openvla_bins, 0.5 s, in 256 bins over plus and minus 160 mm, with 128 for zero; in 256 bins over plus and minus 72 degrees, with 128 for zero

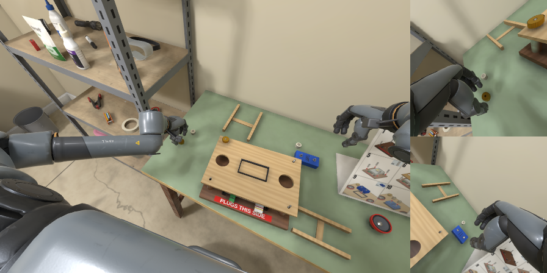R 390 -2 515, 1 62 79, 13 -78 61, 30, tips 17 24 123, 26 70 124, 6 70 125, -13 40 67. L -108 3 765, -1 60 80, -39 73 -55, 39, tips 17 -19 123, 26 -74 125, 6 -75 124, -13 -40 67. Base. Camera 1493, 0 -60 -80

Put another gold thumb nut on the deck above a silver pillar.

128 128 128 128 128 128 80 128 128 128 128 128 128 128 128 128 128 128 128 131 143 159 128 128 128 103 128 128 128 128 128 128 128 128 128 128 128 128 128 128 128
